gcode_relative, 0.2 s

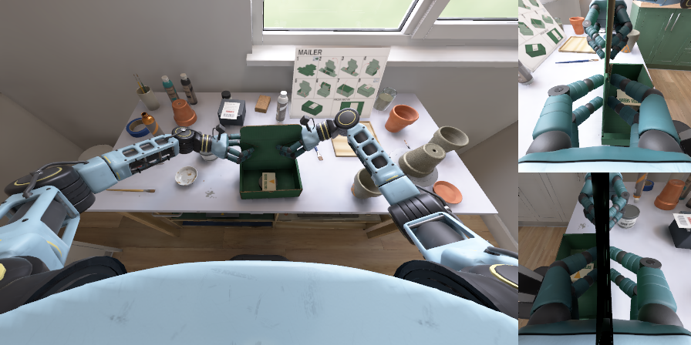R 510 -70 908, -5 87 -49, 100 5 0, 3, tips 19 -10 128, 19 9 128, -19 10 129, -19 -13 130. L 505 40 897, 7 -95 -31, -100 -8 0, 5, tips 19 14 129, 19 -8 127, -19 -9 127, -19 10 128. Base. Head 1 60. Camera 121 1 1394, 50 1 -86, 1 -100 0

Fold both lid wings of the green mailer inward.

T1 G91 G1 X0.4 Y0.2 Z0.3 A0.0 B0.0 C0.0 S0.5
T1 M100 (thumb) 0.0 -1.5 0.3
T1 M100 (index) 0.0 1.5 0.6
T1 M100 (middle) 0.0 1.4 0.5
T1 M100 (ring) 0.0 -2.9 1.0
T2 G91 G1 X0.0 Y0.0 Z0.0 A0.0 B0.0 C0.0 S0.0
T2 M100 (thumb) 0.0 -5.2 -1.7
T2 M100 (index) 0.0 6.3 -3.1
T2 M100 (middle) 0.0 6.2 -3.9
T2 M100 (ring) 0.0 -6.6 -3.7
